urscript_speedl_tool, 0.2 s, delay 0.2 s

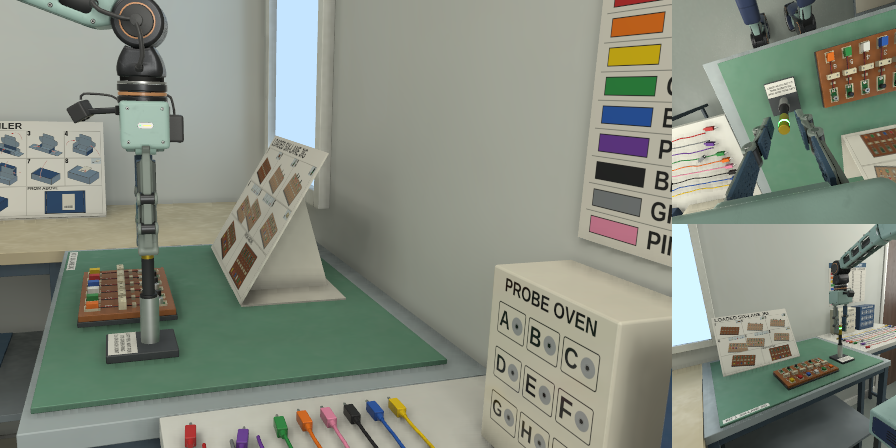R -254 200 869, 0 100 0, -33 0 94, 40. Base. Camera 374, 1 20 98, 100 -3 0

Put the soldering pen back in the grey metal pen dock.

speedl(in_tool([0.044, 0.000, -0.179, 0.00, 0.00, 0.00]), a=5)
rq_move(182)
set_base([0.000, 0.000, 0.00])
